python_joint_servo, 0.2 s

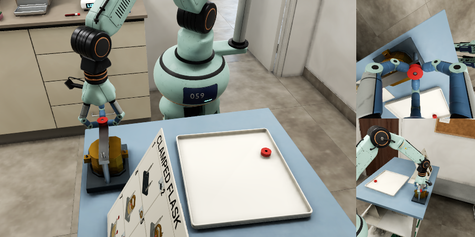R joints 44 32 92 3 51 -166, 370 -385 123, -3 -3 -100, -50 87 -1, 31, tips 0 -23 133, 20 11 133, -20 12 133. Torso joints 287. Base. Camera 1155 -324 693, -79 17 -59, 21 98 -1
arm.servo_j([0.776, 0.555, 1.601, 0.058, 0.897, -2.904])
arm.gripper.move(0.031)
arm.move_thumb(0.000, -0.023, 0.133)
arm.move_index(0.020, 0.011, 0.133)
arm.move_middle(-0.020, 0.012, 0.133)
torso.move(0.287)
base.move(0.000, 0.000, 0.000)

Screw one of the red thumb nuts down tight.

arm.servo_j([0.774, 0.561, 1.591, 0.053, 0.911, -2.649])
arm.gripper.move(0.025)
arm.move_index(0.018, 0.010, 0.132)
arm.move_middle(-0.016, 0.009, 0.133)
